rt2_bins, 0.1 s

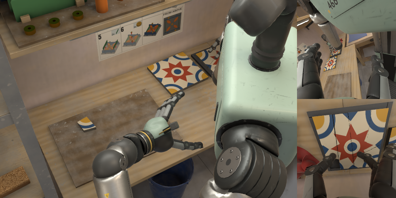R 38 -720 77, 2 1 -100, 80 60 3, 54, tips 0 -37 145, 23 99 132, 0 35 146, -23 102 130. L 203 -27 371, -63 -74 -25, -53 64 -56, 126, tips 0 76 145, 23 -74 147, 0 -74 147, -23 -74 147. Camera 208 641 1190, 10 -66 -74, -99 -16 0

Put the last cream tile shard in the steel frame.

0 145 142 128 128 129 130 145 128 128 128 128 128 128 128 128 128 128 128 128 128 128 128 128 128 128 0 128 128 128 128 128 128 128 128 128 128 128 128
